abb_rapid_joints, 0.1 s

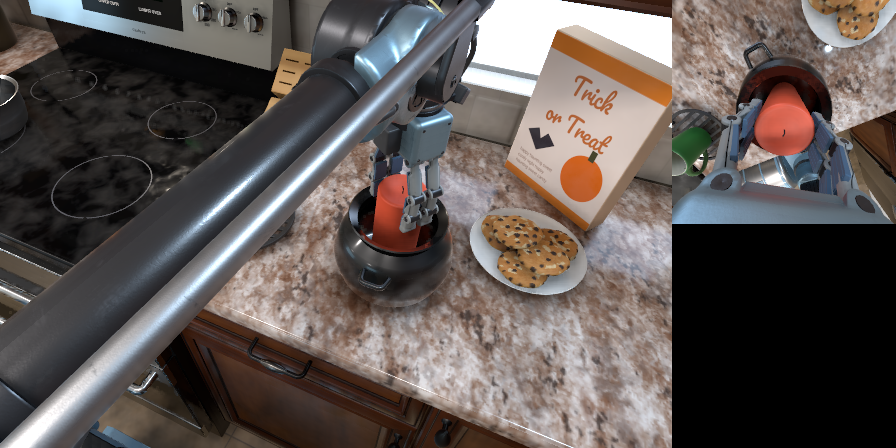R joints -81 6 87 -1 89 30, 359 590 171, 0 1 -100, 77 -64 0, 70. Camera 449 134 603, -26 63 -73, 92 40 1
MoveAbsJ [-80.8,6.2,86.5,-0.8,89.4,30.2], vmax, fine, tool0;
g_MoveTo 70.4;

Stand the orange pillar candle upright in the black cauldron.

MoveAbsJ [-80.7,6.2,86.5,-0.8,89.4,30.1], vmax, fine, tool0;
g_MoveTo 94.5;
